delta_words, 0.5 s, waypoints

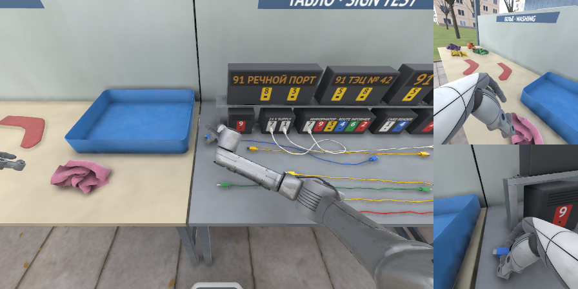R -33 611 638, -58 76 28, 43 0 90, 4, tips 17 34 121, 19 63 123, 7 47 78, -11 44 70. L -557 392 317, 27 77 58, 91 0 -42, 15, tips 16 -29 122, 18 -73 124, 7 -47 80, -11 -43 72. Base. Head 0 46. Camera 1434, 0 72 69, 100 0 0

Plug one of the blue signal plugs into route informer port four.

R right 1 down 3 tipnear 1 close 4t502523491i504480487m500500494r500500494 L right 0 close 1t500500500i500500500m500500500r500499500 B501500501
